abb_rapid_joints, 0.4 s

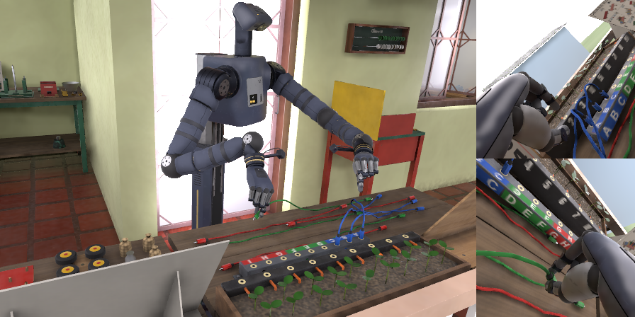R joints -9 33 8 128 2 -92 38, 412 -423 84, -2 -17 -98, 82 -57 8, 2, tips 12 33 125, 16 56 127, 7 44 64, -10 43 58, -22 42 52. L joints 60 3 -69 57 114 -23 -69, 642 -189 156, 30 -57 -77, -18 76 -63, 15, tips 15 -26 124, 15 -68 125, 7 -44 74, -10 -40 66, -22 -39 60. Torso joints 719. Base. Camera 919 -1349 611, -51 80 -32, 83 55 4
T_ROB_R: MoveAbsJ [-9.2,33.3,8.2,128.3,2.4,-92.3,38.4], vmax, fine, tool0;
T_ROB_R: g_MoveTo 2.1;
T_ROB_R: Set_thumb [12.1,33.2,125.4];
T_ROB_R: Set_index [16.4,56.4,126.9];
T_ROB_R: Set_middle [6.7,44.2,64.4];
T_ROB_R: Set_ring [-10.1,42.7,57.5];
T_ROB_R: Set_little [-22.1,41.5,52.2];
T_ROB_L: MoveAbsJ [60.3,3.4,-68.8,56.9,114.1,-23.5,-69.4], vmax, fine, tool0;
T_ROB_L: g_MoveTo 15.0;
T_ROB_L: Set_thumb [15.1,-25.7,124.2];
T_ROB_L: Set_index [14.8,-67.9,125.3];
T_ROB_L: Set_middle [6.5,-43.6,74.1];
T_ROB_L: Set_ring [-9.6,-40.0,65.8];
T_ROB_L: Set_little [-21.6,-38.7,59.9];
Set_torso [719.3];
Set_base [0.0,0.0,0.0];

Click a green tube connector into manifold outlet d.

T_ROB_R: MoveAbsJ [1.1,29.7,11.4,117.6,13.5,-83.8,40.1], vmax, fine, tool0;
T_ROB_R: g_MoveTo 0.0;
T_ROB_R: Set_thumb [15.2,51.5,119.0];
T_ROB_R: Set_index [18.0,41.7,121.9];
T_ROB_R: Set_middle [6.7,45.2,63.9];
T_ROB_R: Set_ring [-10.1,42.7,56.5];
T_ROB_R: Set_little [-21.1,41.5,51.2];
T_ROB_L: g_MoveTo 15.5;
T_ROB_L: Set_thumb [15.1,-25.7,123.9];
T_ROB_L: Set_index [14.6,-67.6,125.3];
T_ROB_L: Set_middle [6.4,-43.8,74.2];
T_ROB_L: Set_ring [-9.7,-39.2,65.7];
T_ROB_L: Set_little [-21.5,-38.7,60.0];
